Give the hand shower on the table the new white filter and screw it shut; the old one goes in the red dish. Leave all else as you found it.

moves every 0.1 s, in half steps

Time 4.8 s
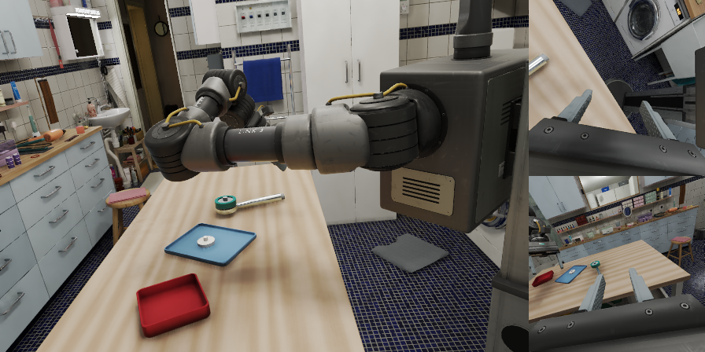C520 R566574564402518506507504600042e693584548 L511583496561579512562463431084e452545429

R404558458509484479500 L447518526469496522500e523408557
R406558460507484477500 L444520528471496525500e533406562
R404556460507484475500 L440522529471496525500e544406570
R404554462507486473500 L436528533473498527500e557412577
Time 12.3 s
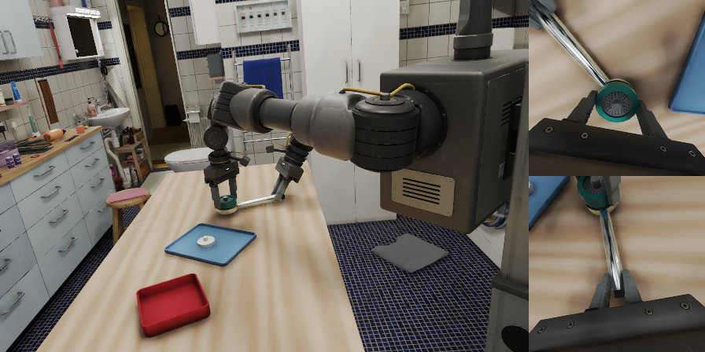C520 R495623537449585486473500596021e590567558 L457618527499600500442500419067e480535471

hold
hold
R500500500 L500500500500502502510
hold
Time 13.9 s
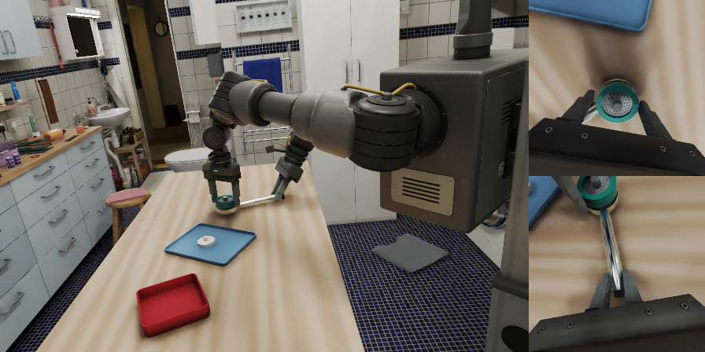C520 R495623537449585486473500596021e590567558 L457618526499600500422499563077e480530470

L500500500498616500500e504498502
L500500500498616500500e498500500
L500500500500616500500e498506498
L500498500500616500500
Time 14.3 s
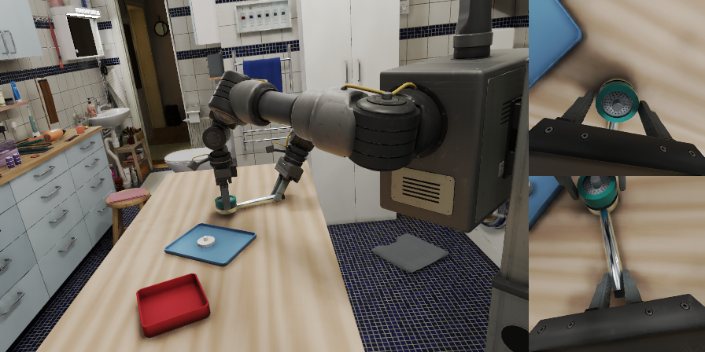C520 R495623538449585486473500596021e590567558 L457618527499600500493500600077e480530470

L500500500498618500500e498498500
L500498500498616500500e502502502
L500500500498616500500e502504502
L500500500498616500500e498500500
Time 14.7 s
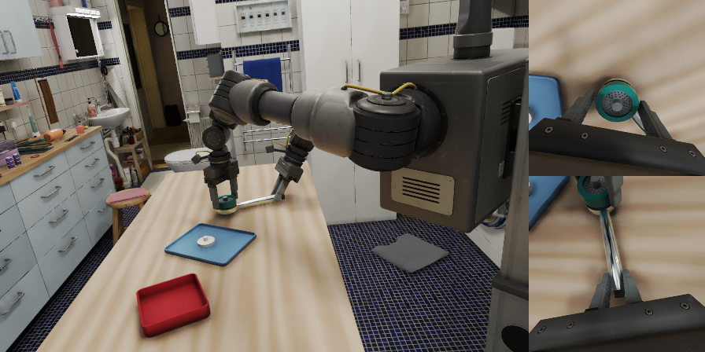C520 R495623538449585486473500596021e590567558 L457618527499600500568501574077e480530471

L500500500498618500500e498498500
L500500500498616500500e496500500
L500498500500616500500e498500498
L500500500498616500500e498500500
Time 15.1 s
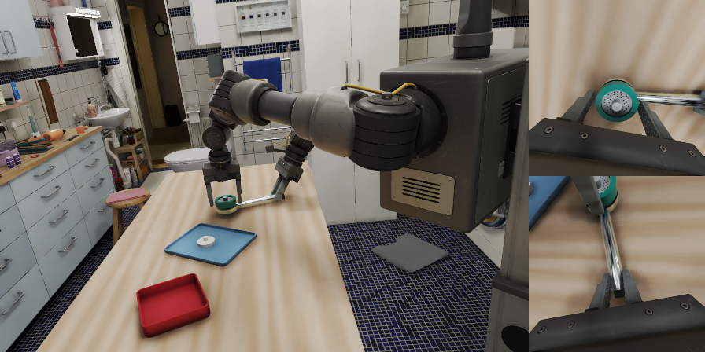C520 R495623538449585486473500596021e590567558 L457618527499600500600501501077e480530470

L500500500498618500500e498500500
L502500500498616500500e498502500
L500498500498616500500e498502500
L500500498498618500500
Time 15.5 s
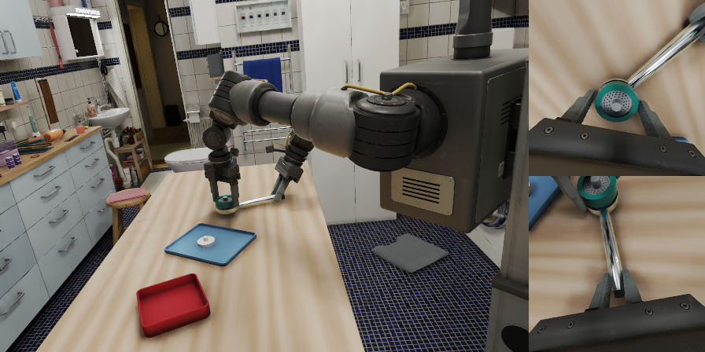C520 R495623537449585486473500596021e590567558 L457618527498600500569501428077e480530470

L500500500498610500500e502488500
L502500500498570500500
L502500500500528500500
L500498500
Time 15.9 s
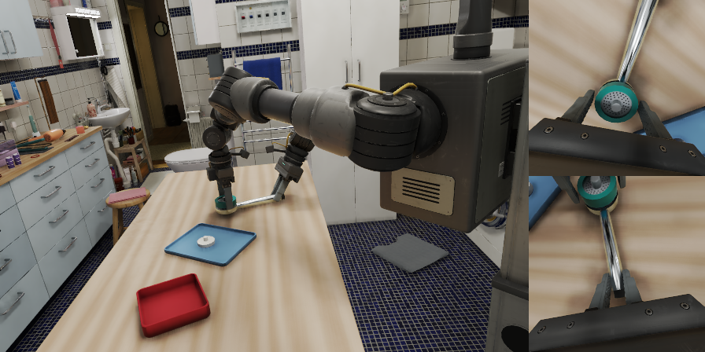C520 R495623538449585486473500596021e590567558 L457618527498600500533500406077e480528471

hold
hold
hold
L500500500500500500483
hold
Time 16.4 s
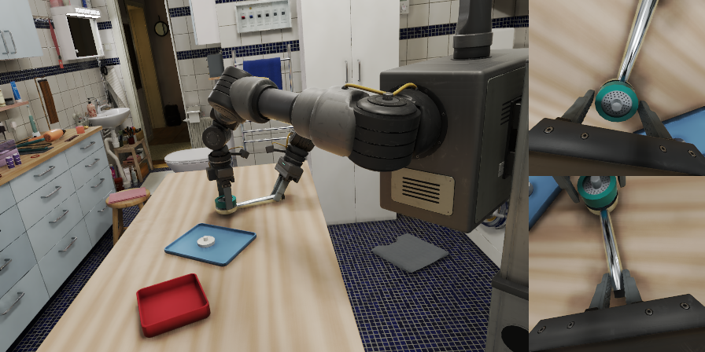C520 R495623538449585486473500596021e590567558 L457618527498600500533501406073e480528470

hold
hold
L500500498500498500500
L500500498500484500500
L500500500500464500490
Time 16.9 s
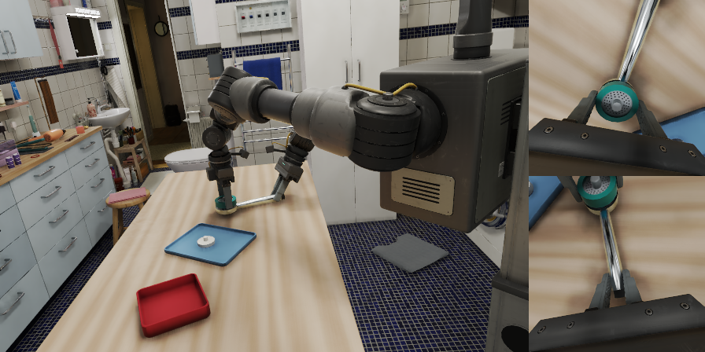C520 R495623537449585486472500596021e590567558 L457618526498600500537501407067e480528470

L500500500500432500500
L500500500502406500500
L502500500502390500500
L500500500502386500500
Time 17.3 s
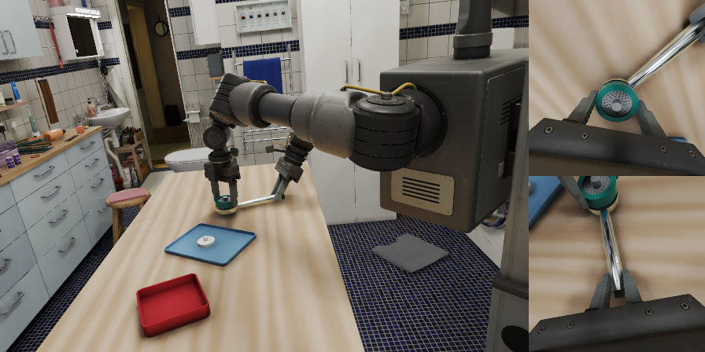C520 R495623538449585486472500596021e590567558 L457618527498600500583501444066e480532471

L500500498502388500500
L500500498502386500500e496510500
L500500500502386500500e502498500
L500500500502386500500
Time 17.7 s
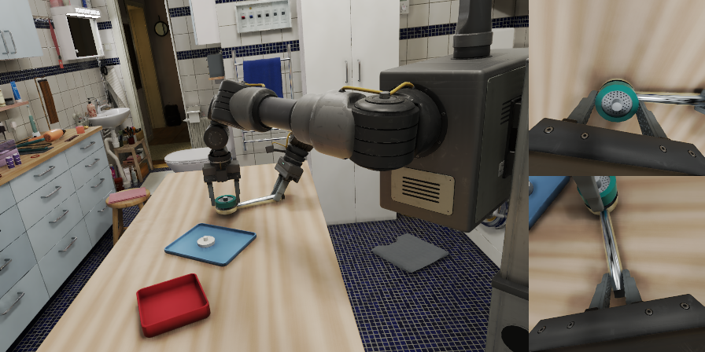C520 R495623537449585486472500596021e590567558 L457618526499600500598502520066e480534471

L500500500502388500500e498504500
L500500500502386500500e500496498
L500500500502386500500
L500500500502388500500e496502500
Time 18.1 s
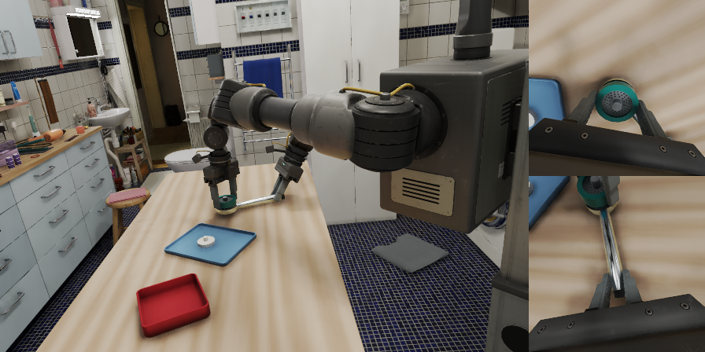C520 R495623537449585486472500596021e590567558 L457618526499600500555501584066e480534471

L500500500502386500500e496500500
L500500500502386500500e498494498
L500500500502386500500
L500500500502386500500e498500498
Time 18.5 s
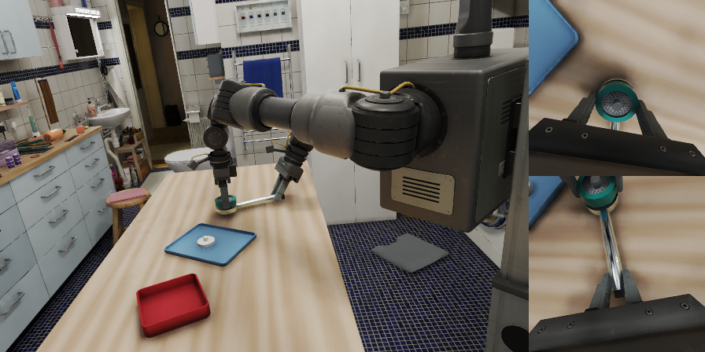C520 R495623537449585486472499596021e590567558 L457618526499600500478500598066e480535471

L500500500502386500500e498496498
L500500500500386500500e504496502
L500500500500388500500e502496502
L500500500500388502500
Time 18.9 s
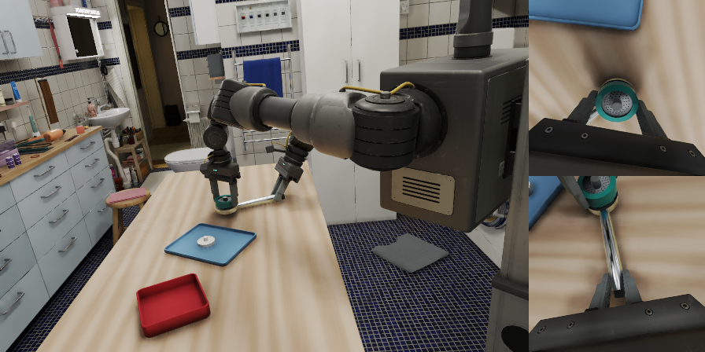C520 R495623537449585486473500596021e590567558 L457618526499600500415499553066e480534471

L500500500502386500500e498498496
L500500498502386500500
L500500498502388500500e498500498
L500500500500386500500e502498504
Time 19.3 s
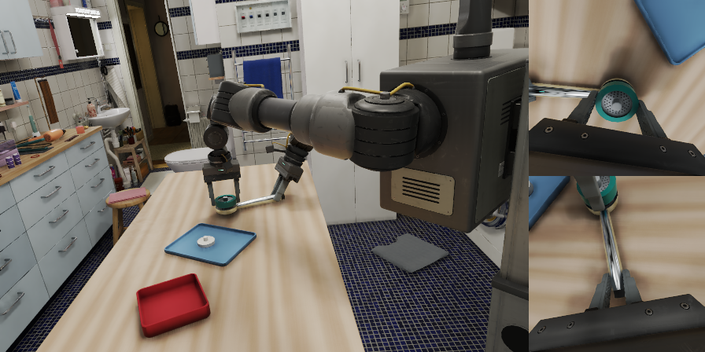C520 R495623537449585486472500596021e590567558 L457618526499600500403499476066e479534471

L500500500500386500500e502496502
L502500500500394500500
L500500500500432500500
L500500498500472500500
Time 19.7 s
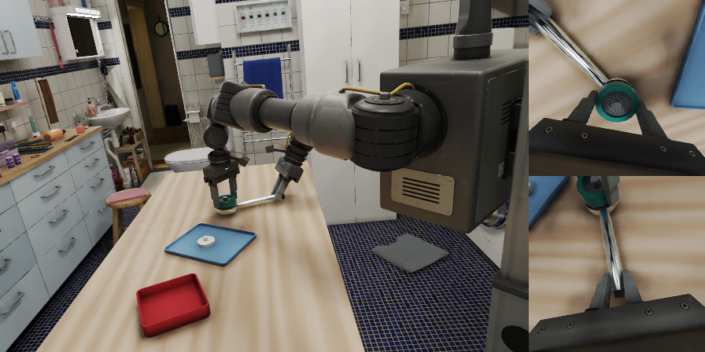C520 R495623538449585485473500596021e590567558 L457618527499600500439499420066e480535471

hold
hold
hold
L500500500500500500510
hold
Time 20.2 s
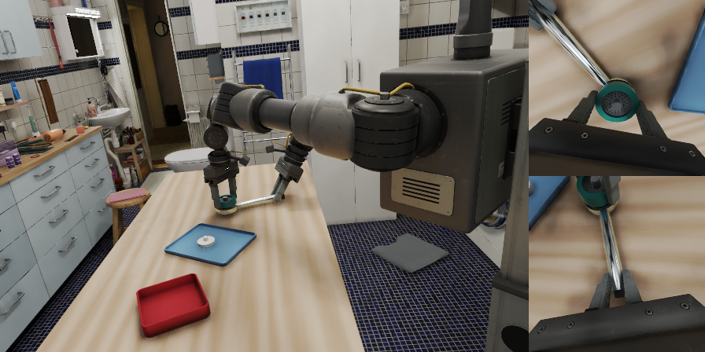C520 R495623537449585486472500596021e590567558 L457618527499600500441499419066e480535471

hold
hold
L500500500500524500500
L500500500498568500500
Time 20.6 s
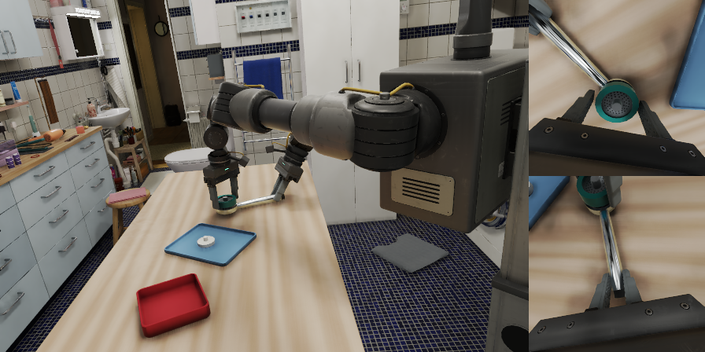C520 R495623537449585486473500596021e590567558 L457618527499600500433499426076e480535471

L500498500498600500500e500476500
L502498500498614500500
L500500498498616500500
L500500498500616500500e498490496
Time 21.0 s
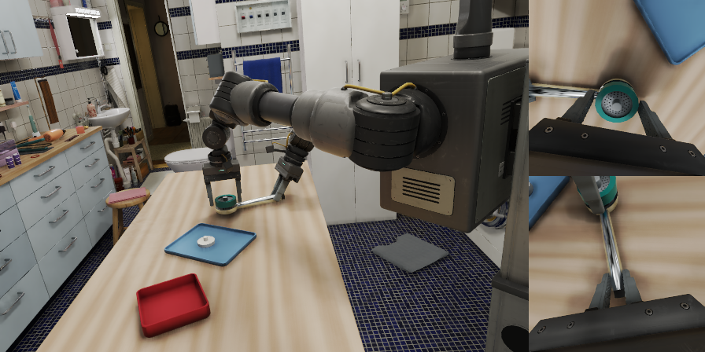C520 R495623538449585486473500596021e590567558 L457618526499600499400499496076e480530471

L500500500500616500500
L500500500500616500500e500494498
L500498500498616500500e502502502
L502500498498616500500e498506500
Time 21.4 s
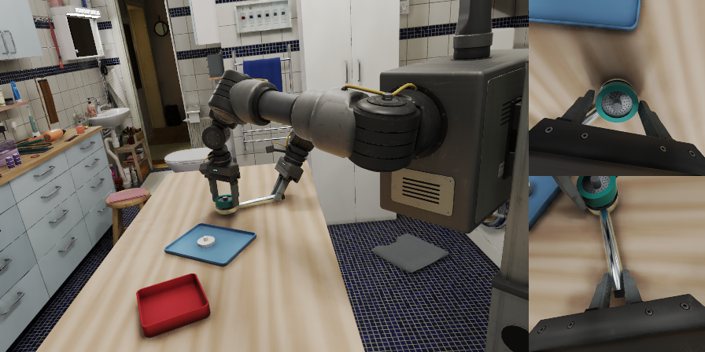C520 R495623537449585486473500596021e590567558 L457618527499600500429499570076e480530470

L500500500498618500500e502502502
L500500500498616500500e502498502
L500498500500616500500e498498498
L500500500500616500500e496504498
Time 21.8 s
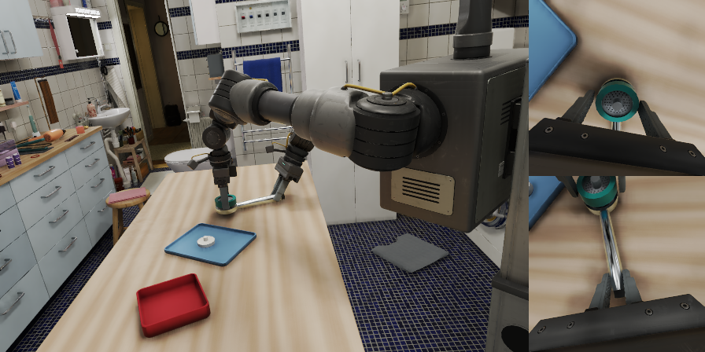C520 R495623538449585486473500596021e590567558 L457618527499600500503500600076e480530470

L500500500500618500500
L500500500498616500500e502500502
L500498500498616500500e502500502
L502500500498616500500e502504502
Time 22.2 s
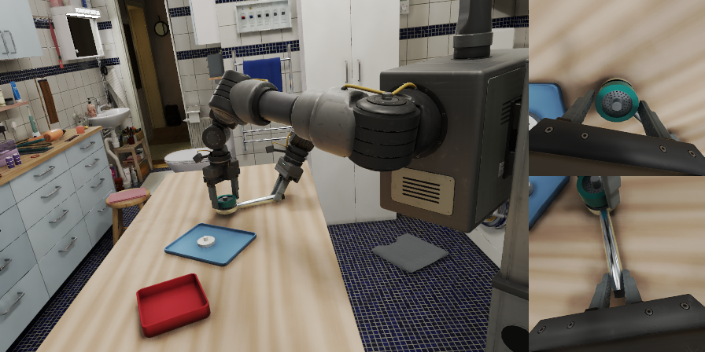C520 R495623537449585486473500596021e590567558 L457618527499600500575501566076e480530471

L500500500500616500500e498498498
L500500500500616500500e498498498
L498498498498616500500e498500500
L500498498498616500500e498504500
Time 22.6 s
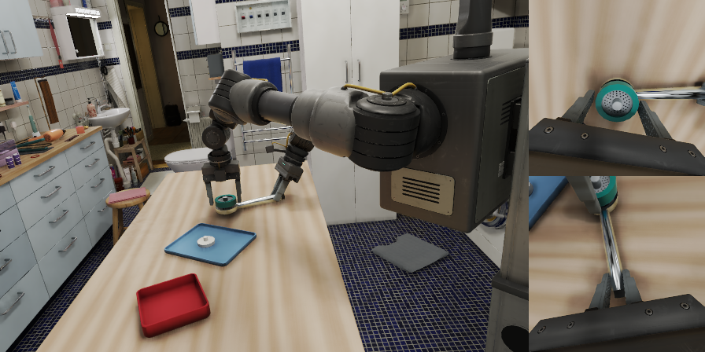C520 R495623537449585486473500596021e590567558 L457618526499600500600501491076e480529470

L502500500498616500500
L500500500498616500500e498498500
L500500500500618500500e498502498
L500502498498618500500
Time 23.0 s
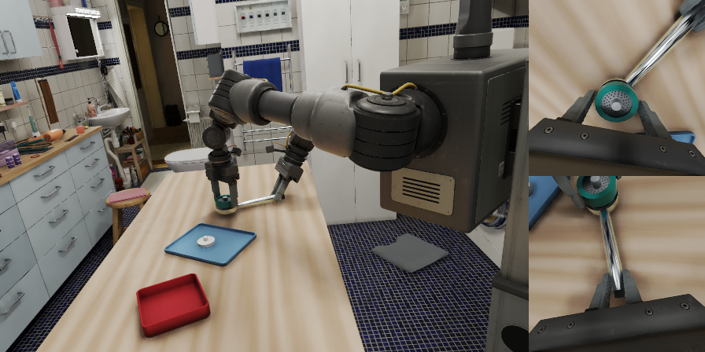C520 R495623537449585486473500596021e590567558 L457618527499600500561501421076e480529470

L500500500498592500500
L500498500500548500500
hold
L500498500500500500500
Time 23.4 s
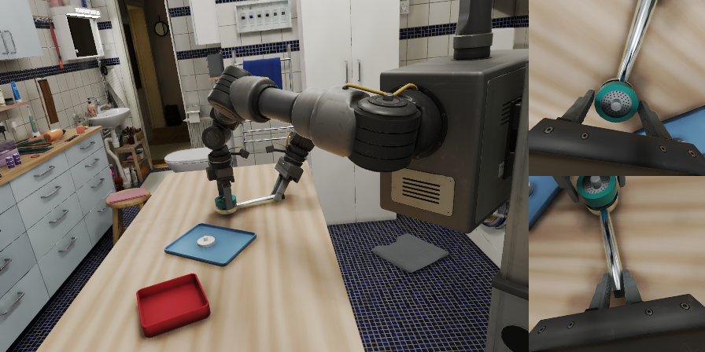C520 R495623538449585486473500596021e590567558 L457618526499600500533501406076e480528470

L500498500
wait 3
L500500500500500500485
hold
hold
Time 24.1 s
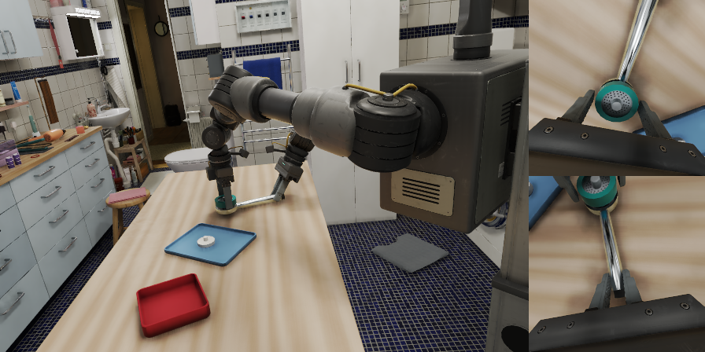C520 R495623537449585486473500596021e590567558 L457618527499600500534500406076e480528470

hold
hold
hold
L502500498500492500492
L502500498500478500500
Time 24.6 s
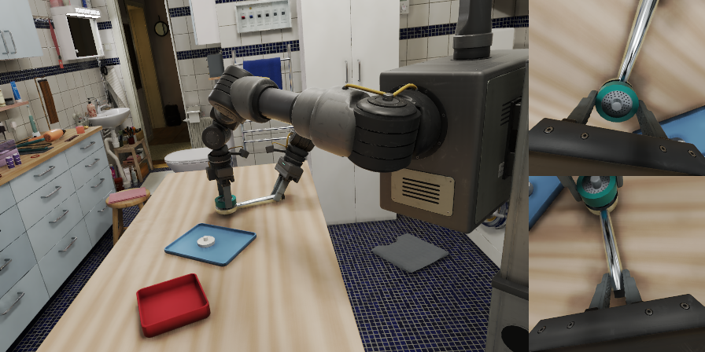C520 R495623538449585486472500596021e590567558 L457618527498600500535500406067e480528470

L500500500500448500500
L500500500502414500500
L500498500502392500500
L500498500502384500500
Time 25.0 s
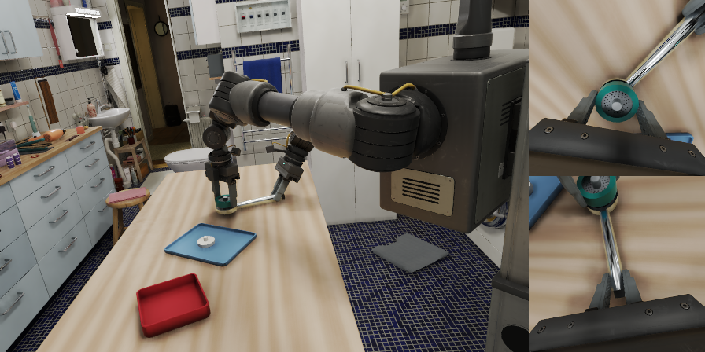C520 R495623538449585486472500596021e590567558 L457618527499600500578501437067e480531470

L500498500502382500500
L502498500502382500500e500514502
L500498500502382500500e500502500
L500498500502382500500e498496500
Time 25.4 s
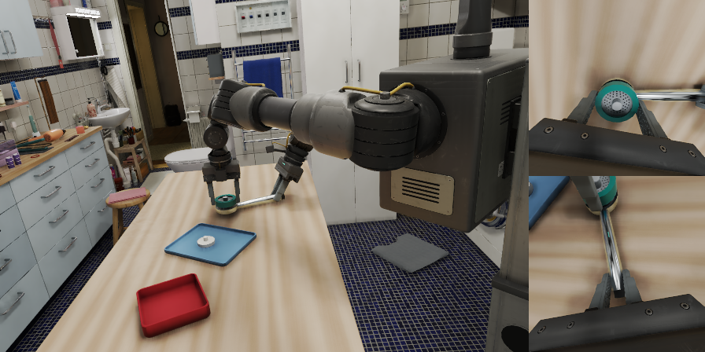C520 R495623538449585486473500596021e590567558 L457618527499600500599501514067e480534471

L500498498502380500500
L500498500502380500500e498502500
L500498500502382500500e500494498
L500498500502382500500
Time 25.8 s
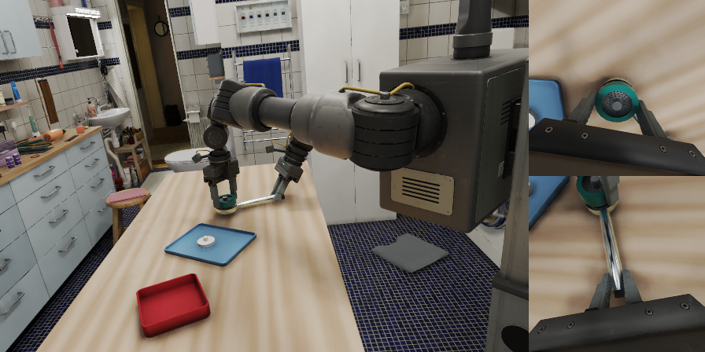C520 R495623537449585486473500596021e590567558 L457618527499600500555501583067e480534471

L502498500502382500500e498500500
L500498498502380500500e498494498
L500498498500382500500e502492502
L500500498500380500500
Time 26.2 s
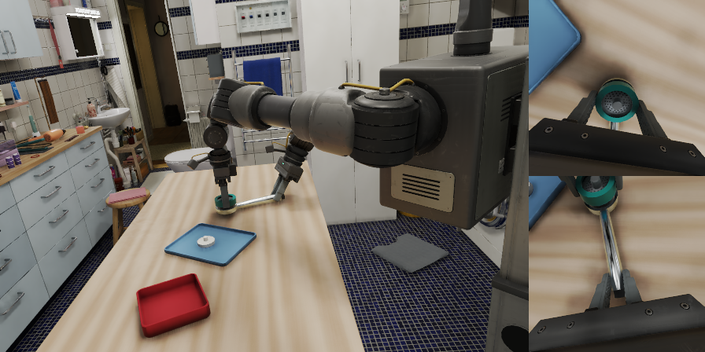C520 R495623537449585486472500596021e590567558 L457617526499600500476500597067e479533471

L502496500500406500500e502500502
L500490502502450500500
L500488500
L500488498500498500500
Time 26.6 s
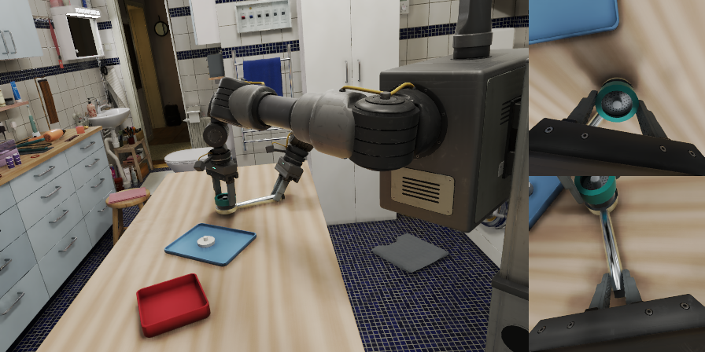C520 R495623538449585486473500596021e590567558 L457616527499600500438499578067e479533470

L500490498
L500494500
hold
hold
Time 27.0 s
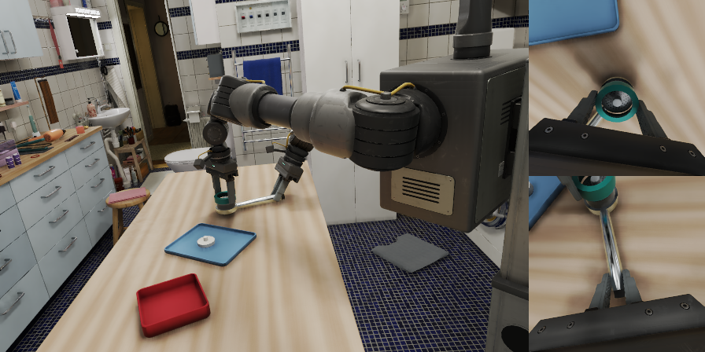C520 R495623537449585486473500596021e590567558 L457615526499600500438499578067e480532471

hold
L500484500
L502470498e493472491
L516462484500506500500e475454471
L530466465500514500500e458450451
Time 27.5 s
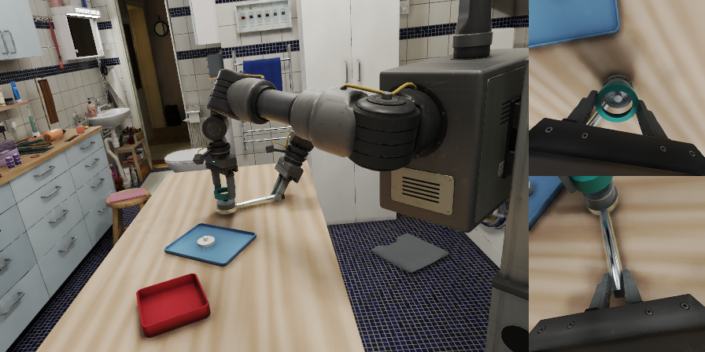C520 R495623538449585486472500596021e590567558 L458610526498600500439499579067e478527468

L547476445500524498500e446446431
L561490429500532496500e446454427
L568502420498534496500e452468432
L566514423498534498500
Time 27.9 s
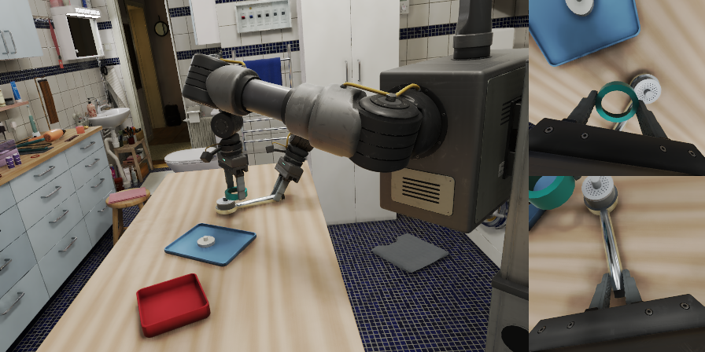C520 R495623537449585486473500596021e590567558 L469608513499600500455499589067e467518454

L551540442498526498500
L535566460498518498500
R500500500 L519572480
L507560495
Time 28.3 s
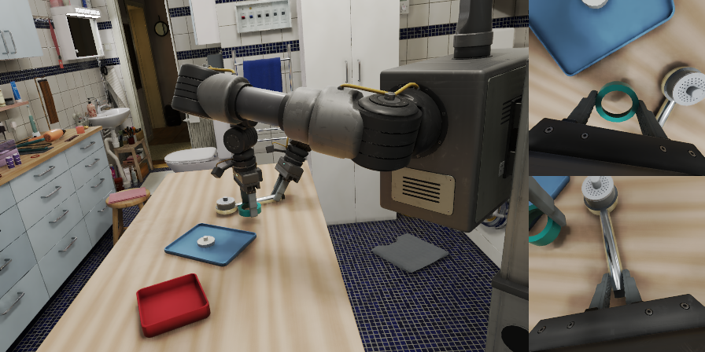C520 R495623537449585486473500596021e590567558 L477618504500600500468500595067e463523450

L500542500
L500528500
L500512500
hold
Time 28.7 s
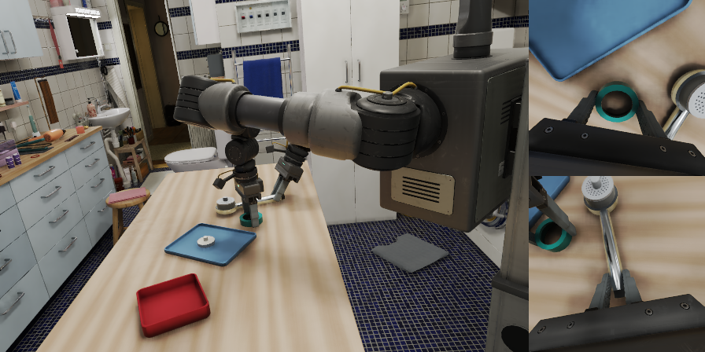C520 R495623537449585486473500596021e590567558 L477625504500600500468500595067e463528451

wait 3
L500500500500500500510
L500500500502500500509
hold
L500500498500500500500
